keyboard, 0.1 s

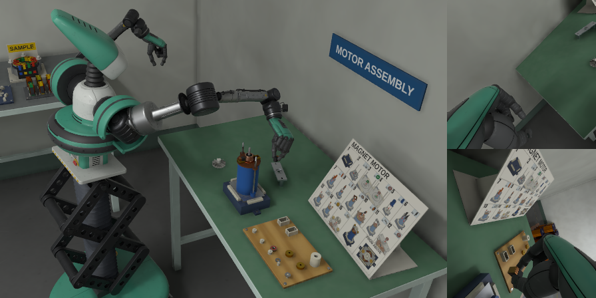R 232 968 1465, -27 90 -35, 73 -4 -68, 1, tips 16 35 124, 16 57 125, 7 45 63, -10 43 55, -22 42 51. L -257 824 1959, -1 100 -1, -98 -1 -22, 8, tips 15 -31 124, 15 -63 126, 7 -44 74, -10 -40 66, -22 -39 59. Base. Camera 1161, 2 54 84, 100 -3 0

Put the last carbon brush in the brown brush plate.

R> x1 L> x1 B 0 2 0.7
